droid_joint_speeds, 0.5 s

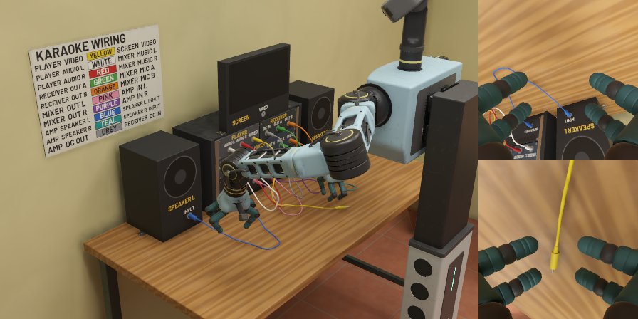R joints 60 28 -104 108 55 -74 121, 316 -57 43, -1 -1 -100, 84 -54 0, 33, tips 19 -25 109, 19 25 109, -19 25 109, -19 -25 109. L joints 85 123 -106 120 93 -57 -126, 290 484 193, 26 -15 -95, 50 86 0, 58, tips 19 37 119, 19 -37 119, -19 -37 119, -19 37 119. Torso joints 815. Base. Camera -654 1480 1015, 61 -67 -41, -74 -67 -1

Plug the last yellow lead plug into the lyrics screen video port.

[0.00, -0.02, -0.04, -0.05, -0.01, 0.06, 0.02, 0.70, 0.000, 0.000, 0.000, 0.000, 0.000, 0.000, 0.000, 0.000, 0.000, 0.000, 0.000, 0.000, 0.00, 0.00, 0.01, 0.01, 0.00, 0.00, 0.00, 0.48, 0.000, 0.000, 0.000, 0.000, 0.000, 0.000, 0.000, 0.000, 0.000, 0.000, 0.000, 0.000, -0.001, 0.000, 0.000, 0.000]
